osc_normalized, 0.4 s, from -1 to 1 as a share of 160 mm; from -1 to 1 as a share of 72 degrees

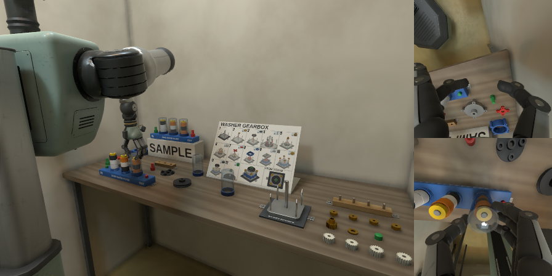R 550 9 956, 0 -3 -100, -19 -98 3, 48, tips 0 -33 144, 23 24 145, 0 33 146, -23 23 145. L 580 404 987, -1 0 -100, 67 74 0, 48, tips 0 34 129, 23 -101 131, 0 -32 131, -23 -100 131. Base. Camera -493 -546 1291, 96 18 -22, 17 -98 -3

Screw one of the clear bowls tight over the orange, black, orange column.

[-0.008, -0.003, -0.004, 0.000, -0.004, -0.652, 0.47, 0.000, -0.084, 0.040, 0.000, 0.041, 0.011, 0.000, 0.027, 0.010, 0.000, 0.042, 0.012, 0.000, 0.000, 0.000, 0.000, 0.000, 0.000, 0.23, 0.000, 0.000, 0.000, 0.000, 0.000, 0.000, 0.000, 0.000, 0.000, 0.000, 0.000, 0.000, 0.000, 0.000, 0.000]
